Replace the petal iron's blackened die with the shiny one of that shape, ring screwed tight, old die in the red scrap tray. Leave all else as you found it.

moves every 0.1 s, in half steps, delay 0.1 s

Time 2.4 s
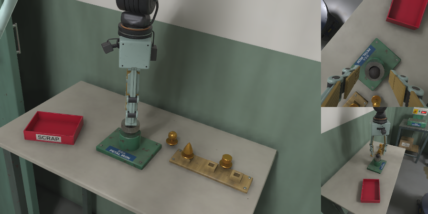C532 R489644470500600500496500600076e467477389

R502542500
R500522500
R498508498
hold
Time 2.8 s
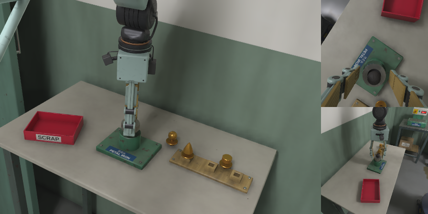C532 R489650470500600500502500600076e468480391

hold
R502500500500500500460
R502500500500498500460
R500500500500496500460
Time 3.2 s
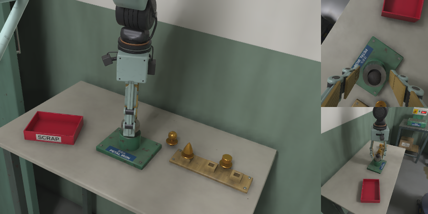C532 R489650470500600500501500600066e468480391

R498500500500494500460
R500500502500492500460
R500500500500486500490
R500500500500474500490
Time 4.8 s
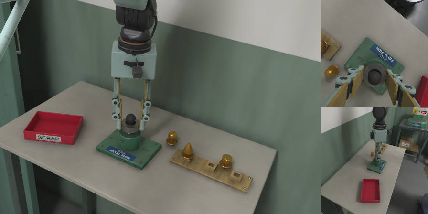C532 R489650470500600500402500479055e467480391

R500492500502418500500
R500492500502418500500
R502492500502418500500
R502492500502418500500
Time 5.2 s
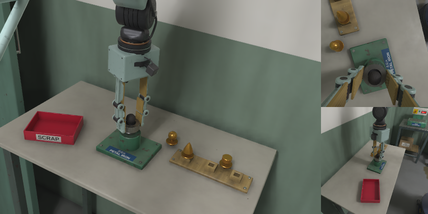C532 R489650470500600500432500426055e467480391

R502492500502416500500
R502492500502418500500
R502492500502418500500
R502492500502418500500
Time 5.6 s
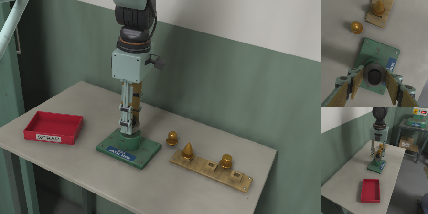C532 R489650470500600500488500401055e467480391

R502492500502418500500
R502492502502418500500
R502492502502418500500
R502492502502418500500
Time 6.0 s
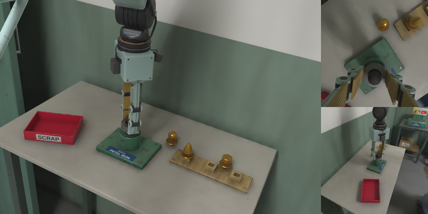C532 R489650469500600500549500413055e467480391

R502492502502418500500
R502492502500424500500
R502492502500452500500
hold
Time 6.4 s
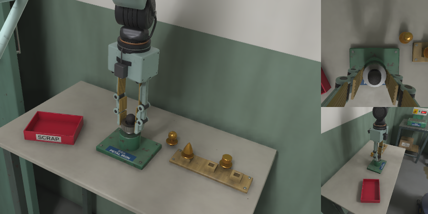C532 R489650469500600500585500448055e467480391

hold
hold
R502492502502502500510
R502492502502506500500
R502492502500518500500
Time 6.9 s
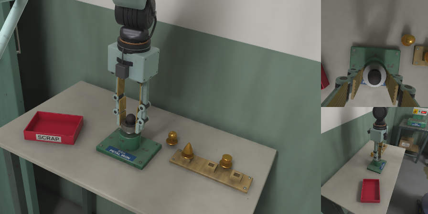C532 R489650469500600500585500448056e467480391

R502492502500532500500
R500502498500554500500
R500506498500574500500
R500504500500582500500
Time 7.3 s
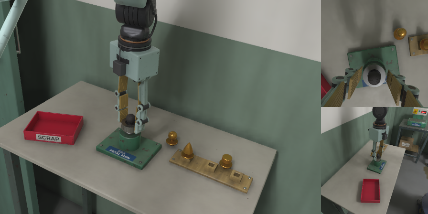C532 R489649470500600500560500420065e467480391

R500504500500584500500
R498504498500584500500
R500502500502584500500
R500502500502582500500
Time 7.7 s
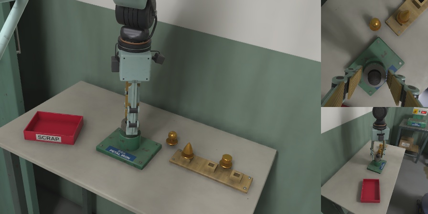C532 R489650470500600500501500400065e467480391

R500500500500582500500
R500500500500584500500
R500500500500584500500
R500500500500582500500
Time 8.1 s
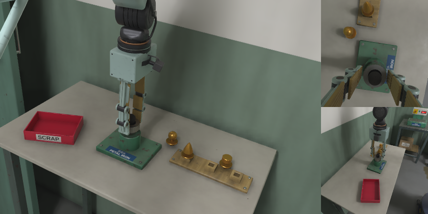C532 R489650470500600500442500419065e467480391

R500500500500582502500
R500500500500582502500
R500500500500582500500
R500500500500582500500
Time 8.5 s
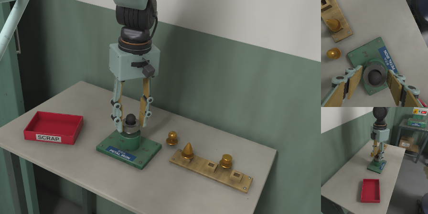C532 R489650470500600500405500468065e467480391

R500500500500582500500
R500498500500584500500
R498500500500584500500
R500500500500582500500
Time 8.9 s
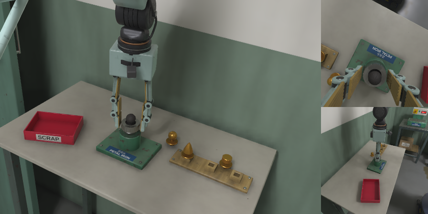C532 R489650470500600500405500530065e467480391

R500500500500582500500
R500500500500584500500
R500500500500584500500
R500500500500582502500
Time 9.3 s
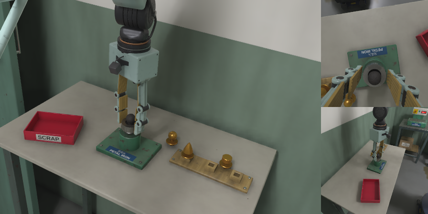C532 R489650470500600500440500580065e467480391

R500500500500582502500
R500500500500582500500
R500500500500582500500
R500500500500584500500
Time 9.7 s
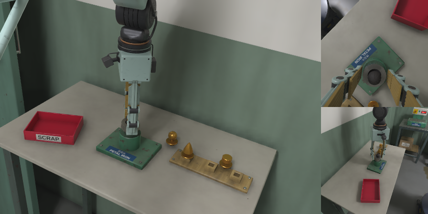C532 R489650470500600500498500600065e467480391

R502500500500584500500
R500500500500582500500
R500500500500582500500
R500500500500582500500
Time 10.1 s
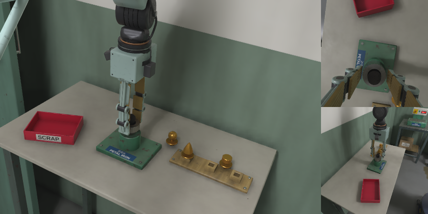C532 R489650470500600500557500582065e467480391

R500500500500562500460
R500500500500528500460
R500500500500496500460
R500500500500478500460
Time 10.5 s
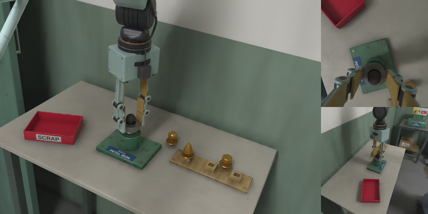C532 R489650469500600500576500564055e467480391

R500500502500458500490
R500498502500434500490
R500498502500420500490
R500496502500416500500
